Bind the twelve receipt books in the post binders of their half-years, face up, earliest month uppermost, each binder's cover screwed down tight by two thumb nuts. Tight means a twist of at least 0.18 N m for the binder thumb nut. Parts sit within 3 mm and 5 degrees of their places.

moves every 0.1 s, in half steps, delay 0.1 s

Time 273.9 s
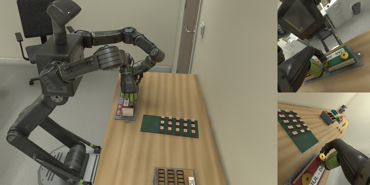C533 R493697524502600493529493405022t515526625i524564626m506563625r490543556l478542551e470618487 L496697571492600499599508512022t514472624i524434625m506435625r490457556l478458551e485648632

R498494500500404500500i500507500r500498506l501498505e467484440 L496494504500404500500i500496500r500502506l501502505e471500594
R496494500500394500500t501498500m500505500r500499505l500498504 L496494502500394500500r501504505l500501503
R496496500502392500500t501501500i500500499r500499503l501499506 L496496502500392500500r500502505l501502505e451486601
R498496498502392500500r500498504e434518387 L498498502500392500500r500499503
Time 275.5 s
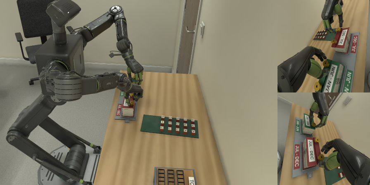C533 R494696524504600506558493581033t515523625i523571625m506571625r490540566l479539559e438626442 L496697572505600494429508570033t515477624i524429625m506429625r490460566l479461559e464627665

R498498500500442500500e522568491 L498496498500442498500
R498500502500428500500e536574502 L498498500500428500500
R498500502500412500500 L498498500500412500500
R498500502502402500500 L498498498502400500500e546476386
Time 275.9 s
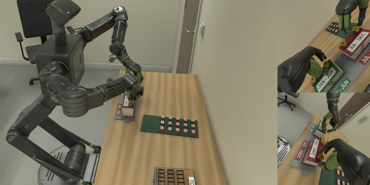C533 R494696524501600507514493599033t515523625i523571625m506571625r490540566l479539559e443641441 L496696572508600497405508530033t515477624i524429625m506429625r490460566l479461559e470625656

R498498504502394500500 L498498498502394500500
R496498504500392498500 L498498498502392500500e532492380
R496500504500392498500 L498500500500392500500
R496502504500392500500 L498502500500392500500e515508405
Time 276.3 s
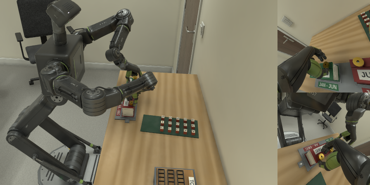C533 R494696524496600507441492580033t515523625i523571625m506571625r490540566l479539559e458647451 L496696571508600503411508455033t515477624i524429625m506429625r490460566l479461559e478622632

R496502504498394500500e564492589 L496504500502394502500e502492412
R496500502498410498500 L496502500502410500500e493482428
R496500500498430498500 L498498500500430500500e487478447
R496500500498460498500 L498498502500460500500
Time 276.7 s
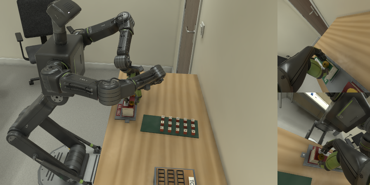C533 R493697524492600503403492523033t515523625i523571625m506571625r490540566l479539559e471646468 L496697571503600507462508408033t515477624i524429625m506429625r490460566l479461559e479621613

Le495492488
R498498502498498500500 L498500502500498500500
hold
hold
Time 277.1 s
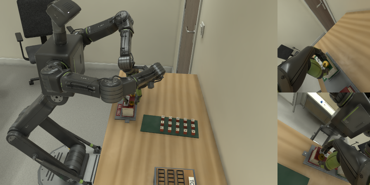C533 R493697524492600501401492511033t515523625i523571625m506571625r490540566l479539559e473646472 L496697571502600508473508404033t515477624i524429625m506429625r490460566l479461559e478619610

R498500502500504498500t500505500i500496500m500496500 L498498502498504500500t500497500i500503500m500504500
R498502502500512498500t500512500i500489500m500488500 L498500502498512500500t500489500i500510500m500511500
R498500500500530500500t500512500i500489500 L498498502500530500500i500510500m500511500
R500498500500552500500t500501499i500502500m500501499e480498465 L496498502500552500500t500495500i500504500m500501500
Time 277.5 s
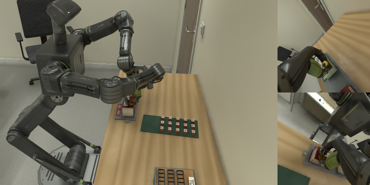C533 R493697524493600501402492517021t515528625i524564625m506564625r490540566l479539559e472646471 L496698571503600507467507406021t515472624i524435625m506436625r490460566l479461559e478618610

R498498500500576500500t501507497i499502499m500503499r500500498l500500499 L496498504500576500500t501496499i499498500m500500499r500500499
R498498502500596500500t503514494i499497497m500498497r500500497l501500497e448500424 L496500504500596500500t501488496i499501499m500504497r500500497l500500498e489478561
R498498500500606500500t503519493i499493497m500494497r500500497 L498498506500606500500t501481493i499506497m500508496
R498498500500608500500t503516495r500500497l501501497e426494420 L498498506498606500500t500483494r500500497l501500497e483490597
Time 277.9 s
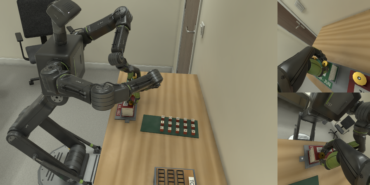C533 R494697524495600505429493570018t514532623i524566625m506563624r490540564l479539558e465646460 L496698571506600504419508441018t517469624i523436625m506436625r490460564l479461558e476615618

R498496502502606500500t503516495i499489498m500494499r500500497 L498498506498606500500t499482494i499509498m500511497r500500497
R498496504502604498500r500500497l500500498 L498498506498606500500l501499498e472512622
R496494504502596498500t506517495r500500497l500500498 L500498506498596498500m499511496r500500497l500500498
R496494502502586500500t509518495i498489497m500497499l500500498e444464469 L498498506498586498500t499481494i499507498l500500498e465520598
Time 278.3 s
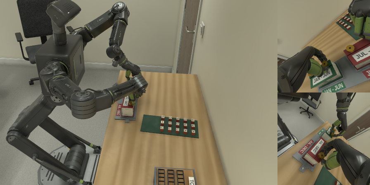C533 R494698524500600507497493600012t509534622i524564625m506558623r490540560l479540555e449645444 L496697571507600499401507514017t517469624i524438625m507437625r490460561l479460555e472615641

R496498502500578500500i498489497m500497499r500501497l500501498 L500500506498578500500r500499497l500500498
R494498504500570500500i498489497m500497499l500501498 L500500506500570500500
R492498504500562500500t507514495i498490497m500497499 L500500506500564500500r500499498l500499498
R490500504500558502500t506512496i499493498r499501499l500501499e492488498 L500500504498560500500e477480513
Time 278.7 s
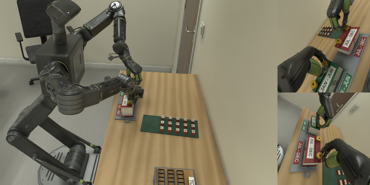C533 R494697524504600506550492586000t511542621i523558624m506555622r490541557l478541552e440637439 L496697572506600495424508564017t516469624i524438625m506437625r490459558l479460553e465618658

R492500506500548502500m500498499l500501499e500508496 L500500504498548500500
R494502506500536500500m500497500r500501499e506514500 L500498504498536500500t498482494m500510496r499499499l500499499e485452473
R494504504500530500500t506509497i499496499m500495499r500502499 L502498504500528500500e489458471
R494502504498528500500i499496499e512512503 L504498504500526500500
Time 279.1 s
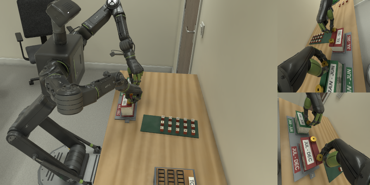C533 R494697524506600506575492565000t510546620i523554623m506556623r490542556l478542551e439637439 L496698572504600493449508586017t516469624i524438625m506437625r490459557l478459552e461611657

R494502504498526500500e514522503 L502498502498526500500r500498499
R494504504498526500500t506506498 L500498502498528500500
R494504506498528500500t506504499i500499500m499496499 L500500502500528500500
R494504506498530502500t506502500m499497499 L500500502500532500500e518580535
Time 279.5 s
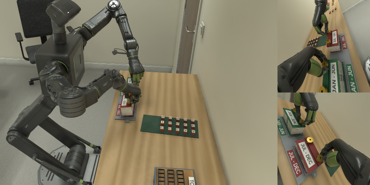C533 R494697523507600504587492549000t510546620i522553623m506556623r490543556l478542551e440640439 L496697572502600492467508594017t515469624i524438625m506437625r490457556l478459551e462617661

R492504504498546502500t506500501i500501501m500497500 L500500500500548498500e524606533
R492506504498566500500t505486505i501505503m501502502r500498507l501498506 L500500502500566500500e533622516
R492506506498578500500t506483505i501505502 L500500502500578500500
R492508506498592502500t508481506e592478590 L500500502498592500500
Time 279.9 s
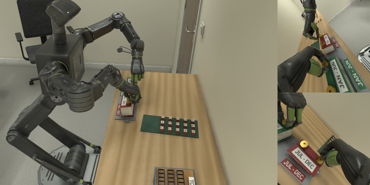C533 R495696523508600501599491511000t510546620i523556625m507558625r490541560l479541554e448638444 L496697572500600493505507600017t515469624i524438625m506437625r490457556l478459551e467637666

R490510506498602502500t509481506e597480609 L500500500498604500500
R490510510498606502500t511479506r500500502l500500502e588478620 L500498500498608500500
R489512511498606502500t512476506r500500502e566452627 L498498498500608500500
R490512504496608500500t508477504r500500502e540426628 L498498498500608500500
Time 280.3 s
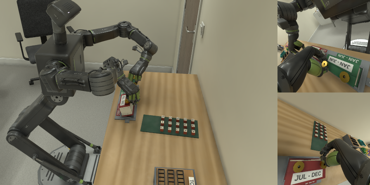C533 R494696524506600497581494442005t518539624i524558625m507559626r490541564l479540558e465633463 L496698572495600493571508570017t515469624i524438625m506437625r490457556l478459551e477647654

R496500498494590498500t501490501l500499501e517430603 L496498496502588500500
R496496498498546498500t500498500r500499501 L496498496502546500500
R498496498500512500500t498502500r500499501 L498498498502514500500
Rt497504500 L496498498
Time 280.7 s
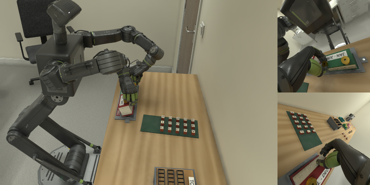C533 R493698524504600493543492410019t523524626i524558625m507559626r490540565l478539559e470621483 L496698572493600497596508528017t515469624i524438625m506437625r490457556l478459551e484648638

Rt496506499
R498498498500500500500t494506499 L498498498500500500500
Rt493506499
Rt492505499
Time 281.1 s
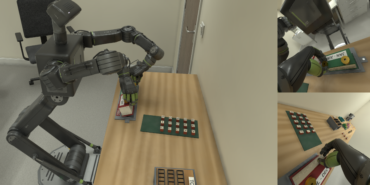C533 R493698524503600493543492410012t520531625i524558625m507559626r490540566l478539559e470621483 L496698572493600496596508528017t515469624i524438625m506437625r490457556l478459551e484649638

Rt493504499 Lt498481493
Rt495503499 L498498498
hold
hold
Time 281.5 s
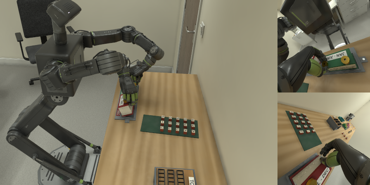C533 R493697524503600493543492410007t513536624i524558625m507559626r490540566l478539559e470621483 L496698572493600496596508528017t515469624i524438625m506437625r490457556l478459551e484649638

R500500500
R504502500t499499500
R508504498
R508506498
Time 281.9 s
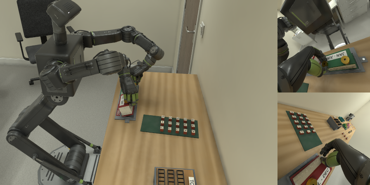C533 R494698524503600493543492410006t513537624i524558625m507559626r490540566l478539559e470621483 L496698572493600496596508528017t515469624i524438625m506437625r490457556l478459551e484649638

R510508498t500498500
R510508498
R510508498t500497501
R508506500t499496501
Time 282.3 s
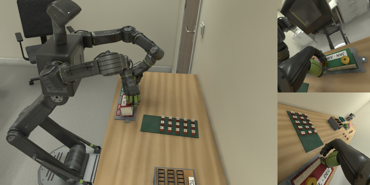C533 R497700524503600493543493410006t515538623i524558625m507559626r490540566l478539559e471623483 L496698572493600496596508528017t515469624i524438625m506437625r490457556l478459551e484649638

R506506500
R506508500t499496501
R504508498t499497501
R504506498t500499500
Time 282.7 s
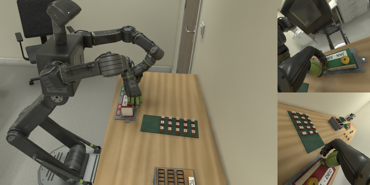C533 R499702524503600493543493410009t514534625i524558625m507559626r490540566l478539559e471624484 L496698572493600496596508528017t515469624i524438625m506437625r490457556l478459551e484649638

R504504498
R502502500
R504498500
R508494500t499500500
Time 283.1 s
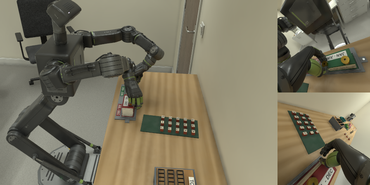C533 R500703524503600493543492410009t515535624i524558625m507559626r490540566l478539559e472625484 L496698572493600496596508528017t515469624i524438625m506437625r490457556l478459551e484649638

R512488497
R512482497t500501500
R508474498
R504468498
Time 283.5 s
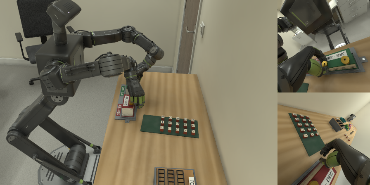C533 R503700523503600493543493410009t514535624i524558625m507559626r490540566l478539559e472624484 L496698572493600496596508528017t515469624i524438625m506437625r490457556l478459551e484649638

R502462498
R500464498
R498476498
hold
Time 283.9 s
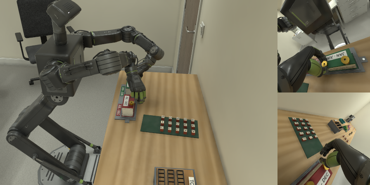C533 R503693523503600493543493410009t514535624i524558625m507559626r490540566l478539559e470621483 L496698572493600496596508528017t515469624i524438625m506437625r490457556l478459551e484649638

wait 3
R498498500t501494500i500506500m500506499 Lt499486496i499505498m500508497
R498496500t500488500i500512500m500512499 L498496498t499495499i500502500m500503499
Rt500489500 L498494498t500501500i500499500m500499500
R498494498500494500500t500493500 L498492498t500503500i500497500m500497500
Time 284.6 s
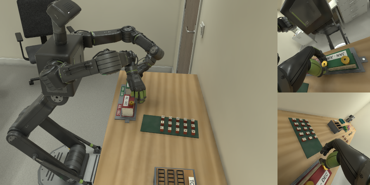C533 R503693523503600493543493410019t515530624i524564625m507564625r490540566l478539559e469621482 L496698572493600496596508528018t515470624i524438625m506436625r490457556l478459551e484649638

R498494498500464500500e485488477 L498482498t500504500i500495500m500495500
R496496498500430498500i500501500 L498472498500496500500t500506500i500493500m500494500r500502504l500501502
R490498494500408498500 L496470496502476500500r500501503l501502505
R486498491500400498500e445508401 L496474494502452500500t500503500r500502507l500501504e486486539
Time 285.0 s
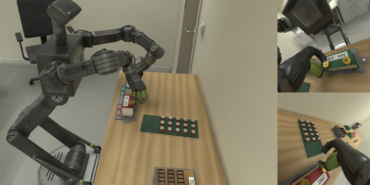C533 R504692523505600494565492424032t515523624i524570625m507571625r490540566l478539559e466619477 L496694572493600496595508529028t515475624i524433625m506431625r490457557l478459552e484647638

R481496487500396496500e426518385 L496484490500428498500r500500504e477486561
R477496485500394494500e408536376 L497494486500414498500r500500504l500500502e469486572
R471498483502400492500e396552381 L495498480500410500500r500500502e467486566
R471498479502406492500e393550401 L495498478500412500500r500500502e469480556
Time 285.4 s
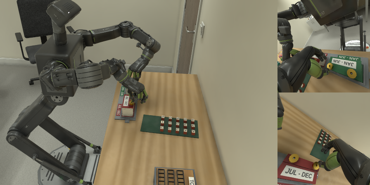C533 R501692521510599499599490489033t515523624i524571625m507571625r490540566l478539559e451623454 L496691569496600494571507570033t515477624i524430625m506429625r490459563l478460556e479644649

R475498481502418494500e404540427 L497498478498422500500l500500502e472472541
R479496487504434494500e428532453 L497500480498434500500r500501501
R484498491504444496500 L497500482500444500500r500501501
R486498491504448496500 L497498482500446500500r500501501l501500501e482440499
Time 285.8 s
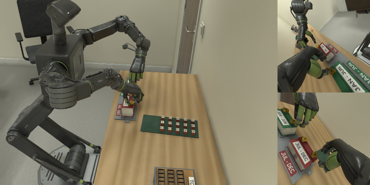C533 R495692518513599507587485547033t515523624i524571625m507571625r490540566l478539559e432631438 L496691564499600493522507597033t515478624i524430625m506429625r490459565l478460558e473638658

R486498491504452496500e469534479 L497498482500450500500
R488496493504460496500e481536485 L495496484498456500500
R490498496502466496500e492532490 L495498486500462500500
R490498498502468496500e496528494 L497500486500464500500
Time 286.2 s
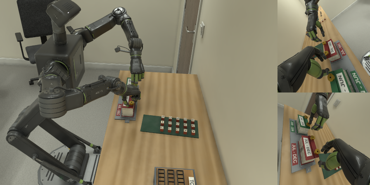C533 R492692516512598514565482574033t515523624i524571625m507571625r490540566l478539559e425638433 L495691560502600493486508599033t515478624i524430625m506429625r490460566l479460559e470625657

R488500499502468498500e498528494 L499498486500464498500
R490498498502468498500e504526496 L497496486500464498500e475416437
R490498498502468498500e508522500 L495498488500464500500e477434439
R490498500502468500500e510520500 L495500486500462502500e494470458
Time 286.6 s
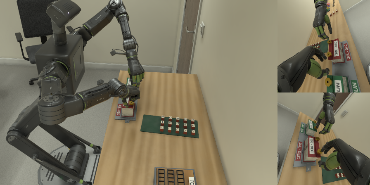C533 R490692516510598518546479587033t515523624i524571625m507571625r490540566l478539559e425644432 L495691557504600493461508592033t515478624i524430625m506429625r490460566l479460559e465609646

R490500500502468500500e514518501 L497498484500460502500e515508483
R490500502502466500500 L499496484500458500500e528530495
R490498502502466498500 L499498484498456498500
R490498502504468498500 L497498484498458498500
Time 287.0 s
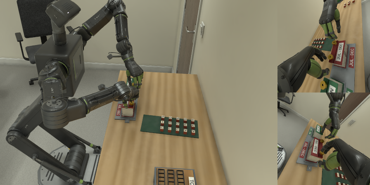C533 R488692515505597522523478595033t515523624i524571625m507571625r490540566l478539559e427647432 L495691553505600495436507577033t515478624i524430625m506429625r490460566l479460559e467608641

R488498501504474500500 L497496476500442500500
R486498501504486500500 L496498468500414500500e508478385
R486510501 L496498464500396500500e499474354
R490532498 L496496468500392498500e499494358
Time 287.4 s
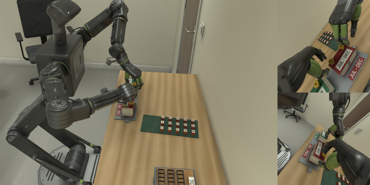C533 R486692516502597525505475597033t515523624i524571625m507571625r490540566l478539559e430648433 L495691548507600497409507541033t515478624i524430625m506429625r490460566l479460559e470607627

R496544500500500500500 L497502480500394498500e523544387
R500540504 L498514492500396500500e546592414
R500530506 L500524500500402500500e553618433
R498522504 L500528504502406500500e543626442
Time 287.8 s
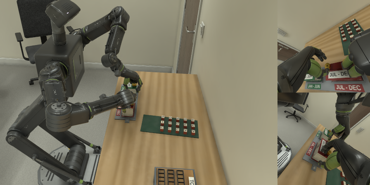C533 R485700515501597526505474596033t515523624i524571625m507571625r490540566l478539559e430651433 L495692543508600502407508465033t515478624i524430625m506429625r490460566l479460559e475614603

R496514500 L498522504502428500500e528604459
R496514500m499501502 L496512502502466500500
hold
hold
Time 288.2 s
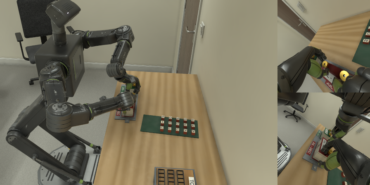C533 R485702515502596527505473596033t515523624i523572625m507571624r490540566l478539559e430651433 L494697543505600506435508425033t515478624i524430625m506429625r490460566l479460559e481634595

L500498504500500500500
R498514500i501499501 L500500504t500490500i500510500m500505500
Rm500500502 L498504508498502500500
L496504508t500496500i500504500m500505500
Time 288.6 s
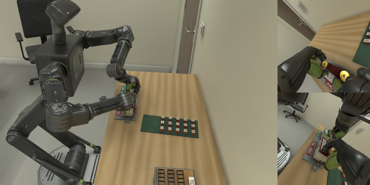C533 R485702516502596527505472596033t515523624i523571625m506571624r490540566l478539559e430651433 L494697544505600507435508425030t515476624i524432625m506430625r490460566l479460559e481634595

Rm499500502 L498500506500504500500t500502500m500505500
Rm499500502 Lm500505500
Ri501498500 L500500502500504500500t501488497i499506499m500504498r500500499
L500500502500516500500t502476493i498512497m500508496r500500497l500500498e504508510
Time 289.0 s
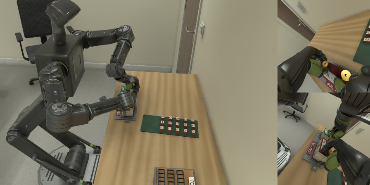C533 R485701515502596528505472596033t515523624i524571626m506571625r490540566l478539559e430651433 L494698544505600506433508426022t515473624i524436625m506437626r490460566l479460559e481634596

L500500502500536500500t503473491i498514496m500509495e511516527
Ri500498499 L500500504500560502500t502480493i498511496m500507496r500500497l501500497
L500500504498584502500t502480493i498513496m500508497r500500497e515512571
Rm500500502 L500500504498598500500t502479493i498514496l501499498
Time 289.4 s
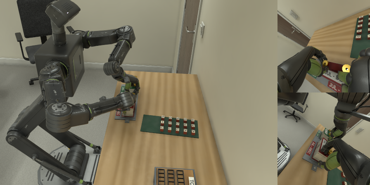C533 R485701515503596528505472596033t515523624i524571626m506571625r490540566l478539559e430651433 L494698544506600505417508445016t515469624i524437625m506439624r490460563l479460557e483636602

L500500504498602500500t502476491i498515495m499509496r500500497l500500498
Ri499499500 L500500504500604500500t502473489i497517494m499511495l500500498
Ri499499500m500501503 L500502504500604502500t503472489r500499497l500500498e492508615
L500502504500602502500t503473490l500499498
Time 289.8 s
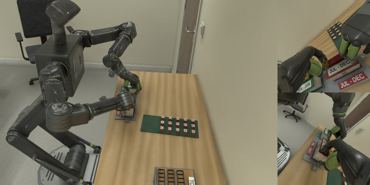C533 R485701516503596528505472596033t515523624i524570625m506570625r490540566l478539559e429652433 L494698545508600499402508516016t515469624i524437626m506439624r490460560l479460554e485637623

L498500504500600502500t503474490m500510496r500499498l500499498e481514595
Ri500501500 L498502504498592502500t502475490i498516494m500509496
L498502504498580502500t502477491m500509496r499499499l500499499e482500549
L498502504498570502500t502479492i498515494m500508496l500499499
